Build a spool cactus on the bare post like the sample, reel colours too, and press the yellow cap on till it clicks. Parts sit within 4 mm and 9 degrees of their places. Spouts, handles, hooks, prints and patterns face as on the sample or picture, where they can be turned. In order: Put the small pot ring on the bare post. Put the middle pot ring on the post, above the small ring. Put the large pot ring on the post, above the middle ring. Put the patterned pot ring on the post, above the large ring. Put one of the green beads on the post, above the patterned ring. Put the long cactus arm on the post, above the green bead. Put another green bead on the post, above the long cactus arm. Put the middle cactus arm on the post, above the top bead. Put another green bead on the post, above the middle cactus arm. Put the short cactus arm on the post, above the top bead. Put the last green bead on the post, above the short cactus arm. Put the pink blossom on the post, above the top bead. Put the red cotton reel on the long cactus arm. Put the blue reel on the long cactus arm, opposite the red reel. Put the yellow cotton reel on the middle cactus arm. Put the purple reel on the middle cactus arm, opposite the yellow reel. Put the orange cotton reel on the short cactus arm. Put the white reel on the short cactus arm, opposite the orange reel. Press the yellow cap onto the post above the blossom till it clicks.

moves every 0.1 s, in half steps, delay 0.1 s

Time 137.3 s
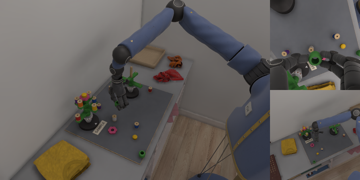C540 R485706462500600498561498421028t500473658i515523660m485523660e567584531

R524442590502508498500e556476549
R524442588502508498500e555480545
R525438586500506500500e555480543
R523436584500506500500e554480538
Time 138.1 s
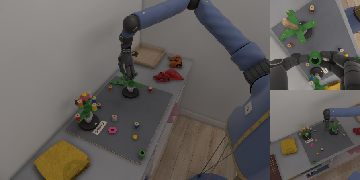C540 R495681502501600498552498415028t500473658i515523660m485523660e594571549

R526470592502506498500e543500530
R524490590500506498500e537510531
R521510575
R514518554502502500500
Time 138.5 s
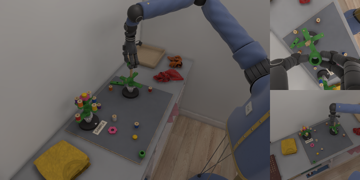C540 R500676520501600498549498413028t500473658i515523660m485523660e602571554

R511522528
R504516509
R502508500
hold
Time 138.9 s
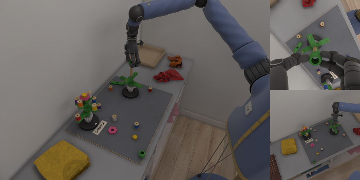C540 R501681528501600499548498412028t500473658i515523660m485523660e605574558

hold
hold
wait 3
R503502494
R503506494498500500500
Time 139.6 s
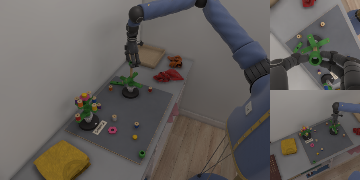C540 R501681529501600499548499412028t500473658i515523660m485523660e605574558

R503508494
R503508496
R503510496
R502512498
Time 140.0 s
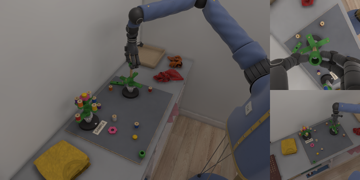C540 R502683528501600498548498412028t500473658i515523660m485523660e605576559

R502516498
R502524498
R501538496e489518502
R501550496e487524504
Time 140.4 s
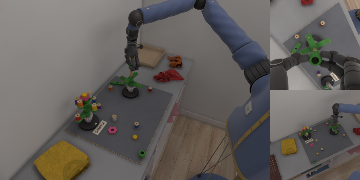C540 R502688528501600498548498412028t500473658i515523660m485523660e604578559

R502552498e487528506
R502550498
R502540498
R502532498
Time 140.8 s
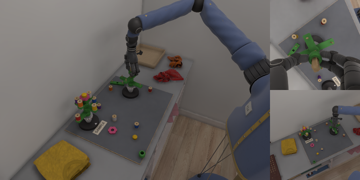C540 R502699528501600498548498412028t500473658i515523660m485523660e602582560

R503520496t500506498m500493496
R503512496
hold
hold
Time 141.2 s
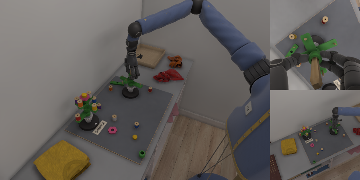C540 R502705528501600498548498412028t500473658i515523660m485523660e601586561

Rt500505499i500495498m500495498
Rt500502499i500498499m500498499
Rt500499500i500501500m500501500
Rt500498500i500502500m500502500
Rt500497500i500504500m500503500
Rt500496500i500504500m500504500
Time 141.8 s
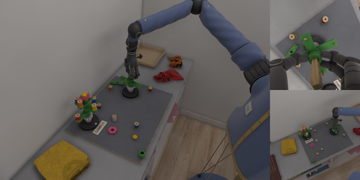C540 R502705528501600498548498412031t500471658i515524660m485525660e601586561

Rt500494500i500508500m500508500
Rt500497500
hold
hold
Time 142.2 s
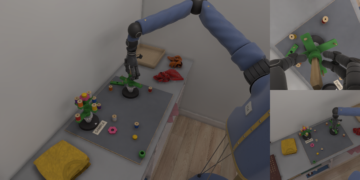C540 R502705528501600498548498412044t500466658i515533660m485533660e601586561

hold
R499488496
R491476494
R473468493500502500500
R452468493500504500500e459486468
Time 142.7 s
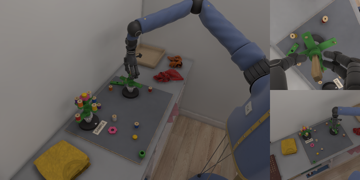C540 R499702527501600498547498412045t500466658i515533660m485533660e599584559

R428476503500514500500e441492457
R414488517502524500500
R417510533502530500500
R428530548502530500500
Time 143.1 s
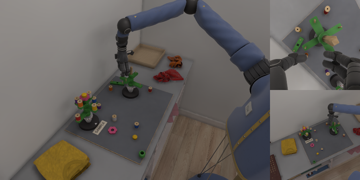C540 R484699530501600498536498407045t500466658i515533660m485533660e589583552

R440546558502530502500
R452556560502530502500
R464566561502532502500e459558488
R471572556502532502500
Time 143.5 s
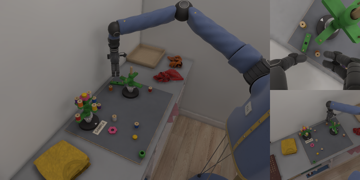C540 R471710542501600498514497401045t500466658i515533660m485533660e578592547

R478572551504530503500
R488572543504526503500e479582506
R494564531502522502500e484576507
R500552522502516500500
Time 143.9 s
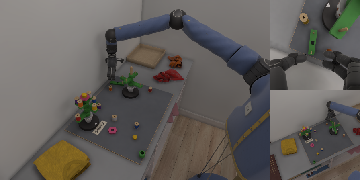C540 R466726553501600498493499400045t500466658i515533660m485533660e572605546

R501532508
R502518500
R502508498
hold
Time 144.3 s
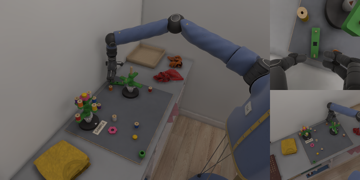C540 R466734555501600499488499401045t500466658i515533660m485533660e570612546

hold
hold
R502496498
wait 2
R502504498t500502501i500495500m500495500
R502512498
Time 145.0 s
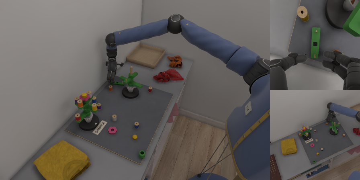C540 R466734555501600499488499401044t500466658i515533660m485533660e570612546

R502518498t500505500i500495500m500495500
R502518498t500503500i500500499m500500499
R502520498t500505498i500498499m500499499
R502520498t500499500i500499500m500499500
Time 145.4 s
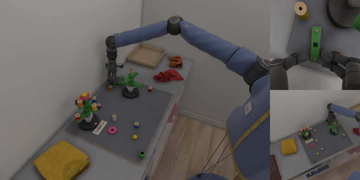C540 R466739555501600499488499401035t500471658i515528659m485528659e570616546

R502516498t500501499i500497500m500497500
R502508498t500504499i500495499m500495499
Rt500501500i500499500m500500501
R503498496t500503500i500498500m500498500
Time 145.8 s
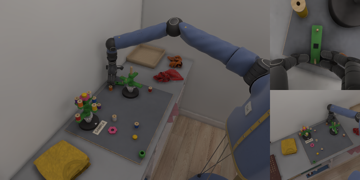C540 R466742555501600499488499401029t500473657i515524659m485525659e569617546

Rt500499501i500502501m500501501
hold
Rt500503501i500497501m500496501
Rt500505500i500495500m500495500
Rt500505500i500495500m500495500
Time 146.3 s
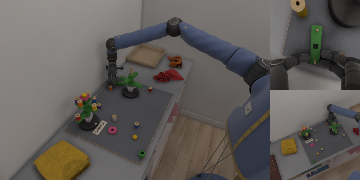C540 R466743555501600499488499401027t500474659i515524660m485524660e569617546

Rt500504500i500495500m500495500
Rt500498500i500495500m500498500
Rt500500499i500499499m500499499
Rt500504497i500497498m500497498
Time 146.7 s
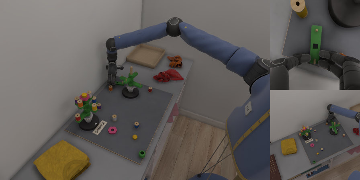C540 R466742555501600499488499401021t500476659i515519661m485520660e569617546

Rt500508496i500496497m500495497
Ri500495497m500494497
Rt500509496i500493497m500492497
R500494498
R502484498
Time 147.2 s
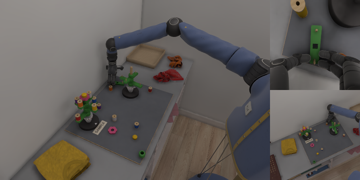C540 R466742555501600499488499401021t500476659i515520660m485520660e569617546

R505472497
R509452496
R513432496500504500500
R521414494500510500500e521460510
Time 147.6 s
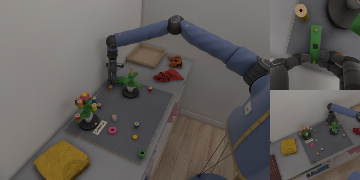C540 R467733555500600499487499401021t500476659i515520660m485520660e572612548

R530404491500516500500e532452516
R536398490500518500500e533456518
R538400491500518498500e532460514
R539400489498520498500e528462511
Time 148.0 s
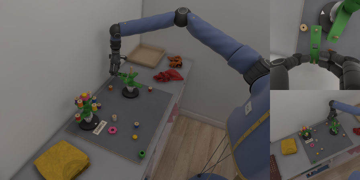C540 R473715554499600500476499403021t500476659i515520660m485520660e580603553

R535400486498520498500e524456504
R534398484500520498500e525438497
R535400478500520498500e523440494
R539402466498520498500e526436491
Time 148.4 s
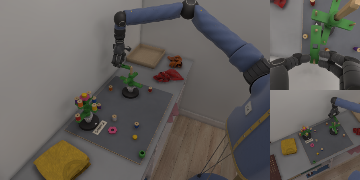C540 R480694551499600500462499408021t500476659i515520660m485520660e589592556

R543416457498518498500e528442491
R543434445500518498500e527454495
R543456435500516498500e523458494
R538482440498512498500e515474497
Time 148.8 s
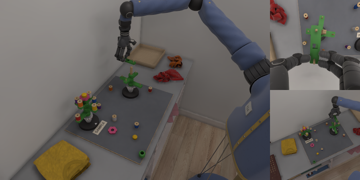C540 R489678541499600500449499414021t500476659i515520660m485520660e597578555

R529500451498508498500e508494501
R518512469
R509514483
R505510495
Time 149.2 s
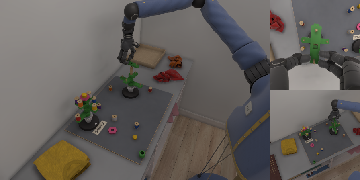C540 R494679533500600499445499416021t500476659i515520660m485520660e601575556

R503502496
hold
hold
hold
hold
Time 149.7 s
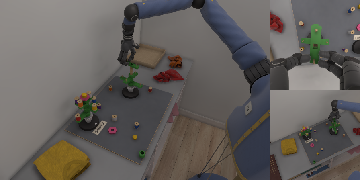C540 R495680533500600499445499416021t500476659i515520660m485520660e601575556

hold
R503500496502500500500
R501504496504500499500
R501506496
R501508496
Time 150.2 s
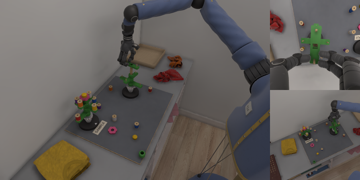C540 R494681532501600501445501416021t500476659i515520660m485520660e599575555

R503510496
R502512498
R502516498
R503524496
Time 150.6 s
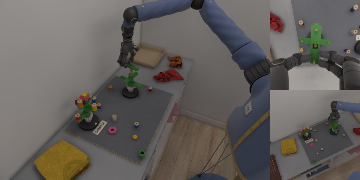C540 R494684532501600501445501416021t500476659i515520660m485520660e599577556

R503534496
R500542498e489522504
R502540498
R503532496
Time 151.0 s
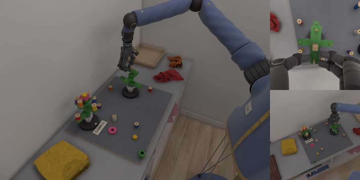C540 R494693532501600501445501416021t500476659i515520660m485520660e598580557

R502520498
R502512498
hold
hold
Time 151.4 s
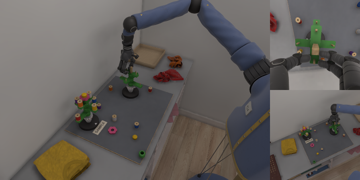C540 R495697532501600501445501416021t500476659i515520660m485520660e597583558

hold
Rt500507496i500495498m500495498
Rt500502499i500498499m500498499
Rt500499500i500501500m500501500
Rt500498500i500502500m500502500
Rt500496500i500504500m500504500
R501498496t500493500i500508500m500508500
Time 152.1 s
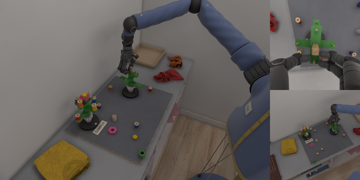C540 R495697532501600501445501416022t500476659i515520660m485520660e597583558

Rt500490500i500512500m500512500
Rt500493500
hold
hold
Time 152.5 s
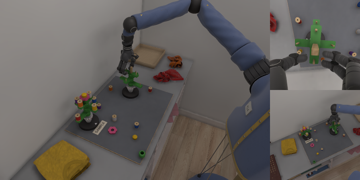C540 R494698532501600501445501416042t500466659i515531660m485531660e597583558

R502494498
R501484496
R499472494
R497454483500498500500
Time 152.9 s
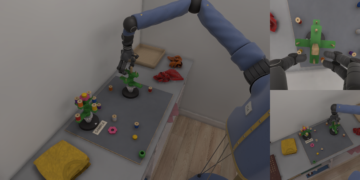C540 R494697532501600501445501416045t500465659i515533660m485533660e597583558

R495438473e491472480
R495430450500496500500e487464473
R497432428500492500500e483466470
R502452411500488500500e479476472
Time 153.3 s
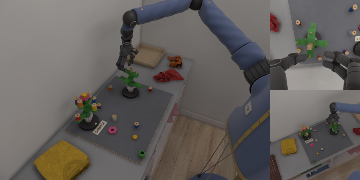C540 R493685526500600500447501415045t500465659i515533660m485533660e597576554

R510478402500488500500e478486476
R515502399500490500500e473496479
R517516397498490500500e471504480
R521526398498490500500e469508480
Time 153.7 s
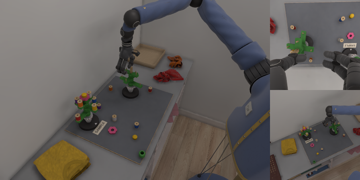C540 R495680503500600501455501411046t500465659i515533660m485533660e591571547

R521528400498490500500
R522532400498488500500
R522534402498488500500
R524536403498490500500e462512475
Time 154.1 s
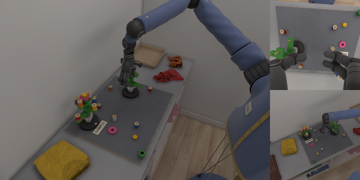C540 R499686485500600501461501408046t500465659i515533660m485533660e586573543

R524536403498490500500e461510470
R526538403498488500500e459516470
R526536405498488500500e459518470
R524536405498490502500e456518465
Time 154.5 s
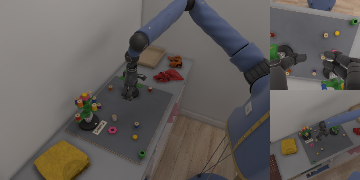C540 R505696461501600501470501405046t500465659i515533660m485533660e575575534

R526534403498490502500e455518459
R528532402498490500500e453520457
R528530402498490500500e452518450
R528530403498488500500e453518449
